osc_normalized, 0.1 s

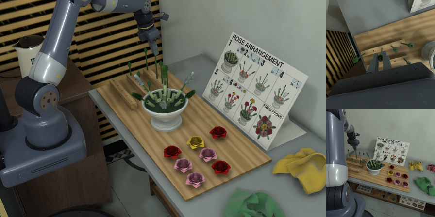R 600 211 1005, 21 0 -98, 0 -100 1, 13. Base. Camera -77 -1223 1841, 35 73 -58, 88 -47 -6

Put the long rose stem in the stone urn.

[-0.001, -0.001, 0.093, 0.000, 0.000, 0.000, 1.00, 0.000, 0.000, 0.000]
